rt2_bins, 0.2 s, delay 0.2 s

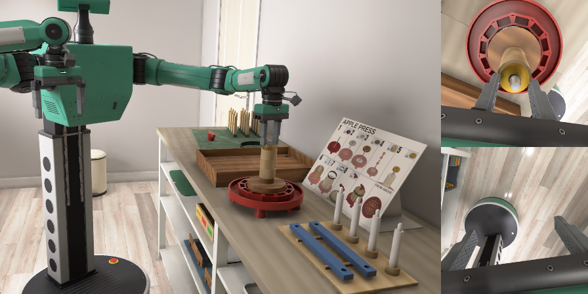R 463 -329 321, 0 0 -100, 0 -100 0, 110. L 794 205 219, 2 -1 -100, -26 -97 1, 41. Base. Camera 1496 -883 530, -62 74 -26, 76 65 5

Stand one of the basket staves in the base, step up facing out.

0 128 128 128 128 128 128 0 104 148 130 129 129 125 162 128 128 128
